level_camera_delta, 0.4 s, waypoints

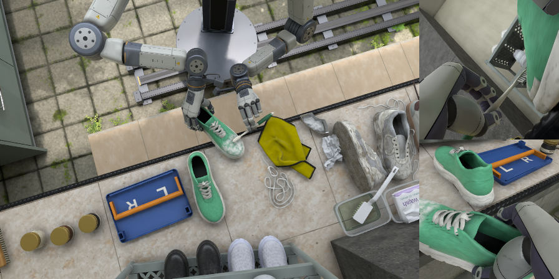R -9 1026 208, 41 86 -30, -59 0 -81, 57, tips 14 12 124, 20 85 126, 4 85 125, -12 83 121, -27 83 109. L 153 1009 177, 35 17 -92, 19 95 25, 5, tips 17 -35 125, 23 -58 126, 6 -52 123, -10 -43 56, -22 -42 51. Base. Camera 1066, 0 99 13, 100 0 0

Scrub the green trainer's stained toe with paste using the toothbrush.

R500500500500500500485t501528495i500486499m500491499r500495499l500500500 L505497502480495527495t496490497i499508497m500503499r500500501l500500501 B500500500
